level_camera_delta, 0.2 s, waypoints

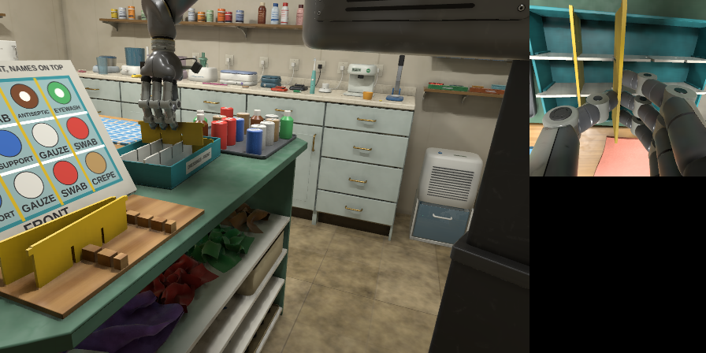R -254 195 980, 3 99 -15, -25 -13 -96, 0, tips 0 -11 175, 30 10 178, 0 10 178, -30 10 178. Base. Camera 1109, 2 33 95, 100 -5 0

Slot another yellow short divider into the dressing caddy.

R497502501501501501500t500525486i500485493m500483492r500485493
